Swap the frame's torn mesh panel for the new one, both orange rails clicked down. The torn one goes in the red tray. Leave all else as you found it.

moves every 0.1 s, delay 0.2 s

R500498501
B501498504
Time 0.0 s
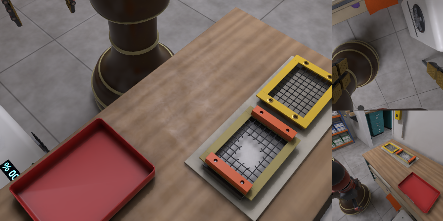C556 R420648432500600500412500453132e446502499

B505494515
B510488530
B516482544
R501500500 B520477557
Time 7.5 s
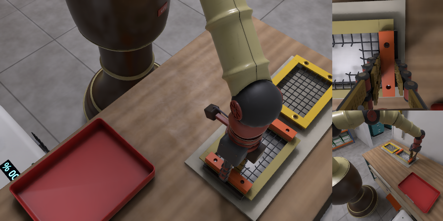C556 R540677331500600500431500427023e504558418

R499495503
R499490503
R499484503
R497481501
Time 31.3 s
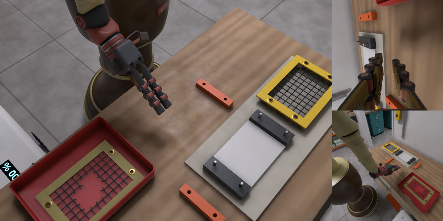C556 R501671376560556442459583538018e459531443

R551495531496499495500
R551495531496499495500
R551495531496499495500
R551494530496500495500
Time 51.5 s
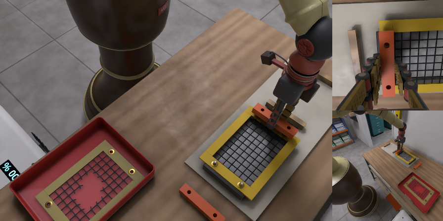C556 R574674366500600500431500427023e520549438

R500503501
R500503501
R500503501
R500504501
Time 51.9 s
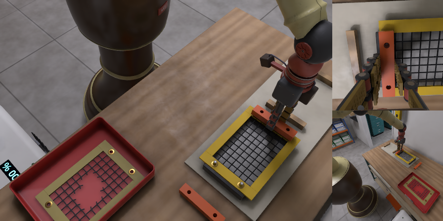C556 R574677366500600500431500427023e521551438

R500506501
R499509501
R499511501
R499513501
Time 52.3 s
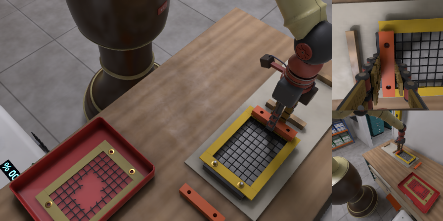C556 R574677366500600500431500427023e521552437

R500498501
hold
hold
hold
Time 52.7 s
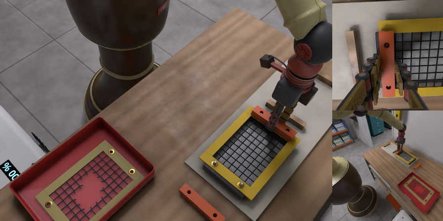C556 R574677366499600500431500427023e521552437

hold
hold
R500497501
R500496501
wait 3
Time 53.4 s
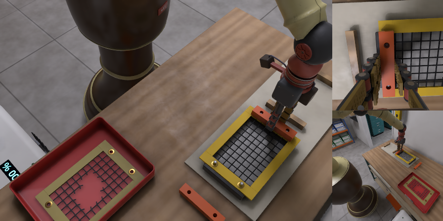C556 R574677366500600500431500427023e521551438

R500496501500500499512
hold
hold
hold
R500497501500500500500
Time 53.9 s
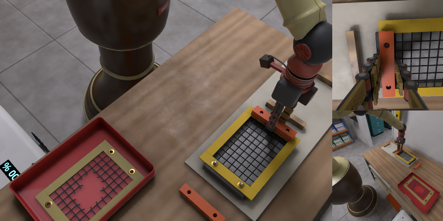C556 R574677366500600500431500427023e521551438

R499499502
hold
hold
R499492502500500500505
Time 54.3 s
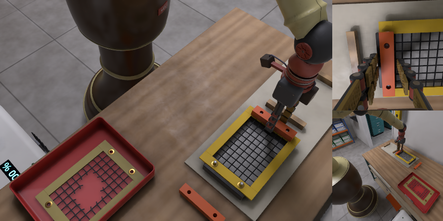C556 R574676366500600500431500427035e521551438

R499479502
R492472494499500500515
R479476480
R466486468
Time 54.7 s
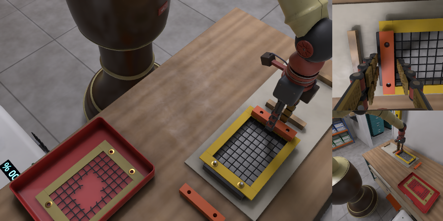C556 R574673366500600500431500427036e520549438

R461494460
R460497459
R459499460
R460497460
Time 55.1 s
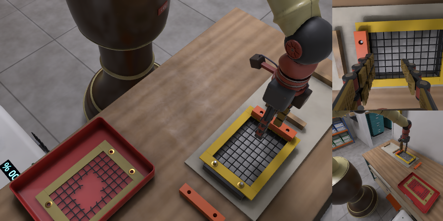C556 R565667356500600499431500427050e514547433

R459498461
R459498461
R459498460
R462500462
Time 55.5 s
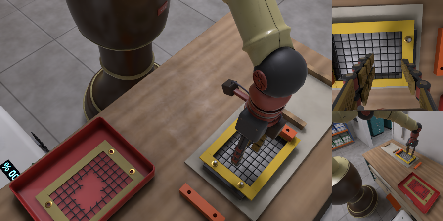C556 R546667337500600500431500427050e506554424

R465505466
R471513473
R478521479
R486520488
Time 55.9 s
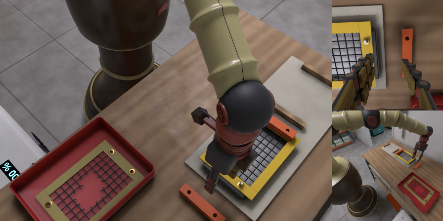C556 R531668321500600500431500427050e498564415

R494510496
R498499500499500500500
hold
hold
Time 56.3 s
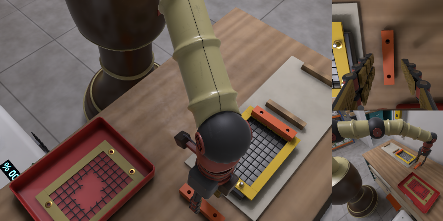C556 R524676314500600500431500427050e495574411

hold
R500499502
hold
R500497504
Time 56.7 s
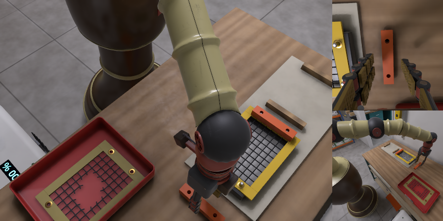C556 R524675314500600500431500427050e495574411

hold
R499497503
hold
hold
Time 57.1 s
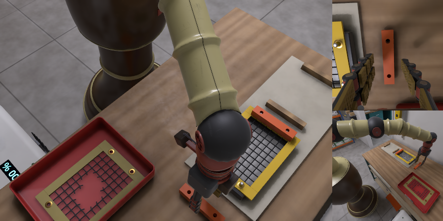C556 R524675314500600500431500427050e495573411

R499510502500500500485
R498522501
R498528502
R498520501
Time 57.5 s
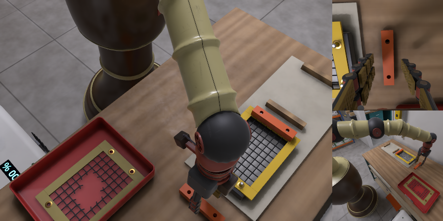C556 R524678314500600500431500427050e495574411

R499509502
hold
hold
R500497502500500500465
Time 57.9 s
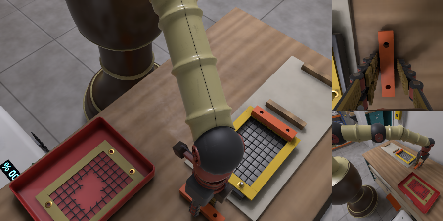C556 R524686314500600500431500427035e495581410

hold
hold
R499498503
hold
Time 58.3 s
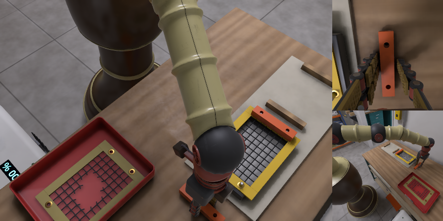C556 R524686314500600500431500427035e495582409

hold
hold
hold
hold
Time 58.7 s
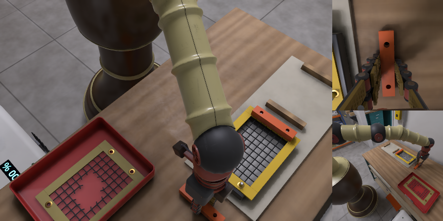C556 R524686314500600500431500427024e495581410

hold
hold
hold
R500482503
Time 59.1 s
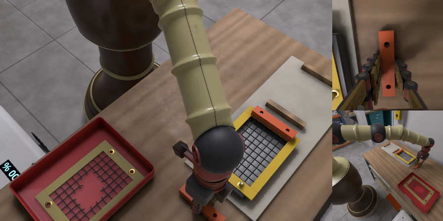C556 R524686314500600500431500427023e495581409

R501467504
R505458506
R508465513
R517476520
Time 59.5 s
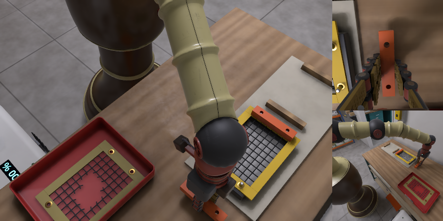C556 R524680314500600500431500427023e495576410

R524485526
R527494530
R525497528
R520501523
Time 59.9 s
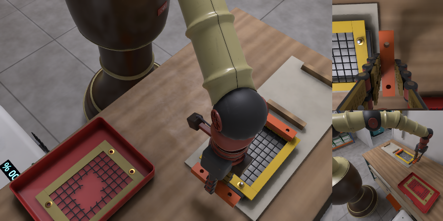C556 R532670322500600500431500427023e498564415

R515504517
R508503510
hold
R499497502
